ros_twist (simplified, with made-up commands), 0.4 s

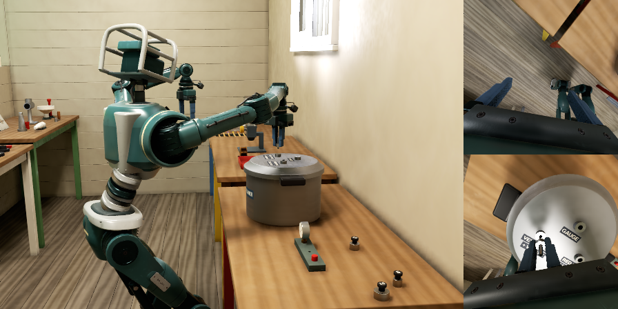R 569 -67 279, 0 0 -100, 36 -93 0, 17. L 401 440 351, 0 0 -100, 0 -100 0, 110. Base. Camera -506 -1622 629, 47 86 -20, 87 -49 -1

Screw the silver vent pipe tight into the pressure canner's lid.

right_twist: {linear: {x: 0.000, y: 0.000, z: -0.022}, angular: {x: 0.00, y: 0.00, z: 0.00}}
right_gripper: {position: 0.000}
left_twist: {linear: {x: 0.000, y: 0.000, z: 0.000}, angular: {x: 0.00, y: 0.00, z: 0.00}}
left_gripper: {position: 0.110}
cmd_vel: {linear: {x: 0.000, y: 0.000}, angular: {z: 0.000}}
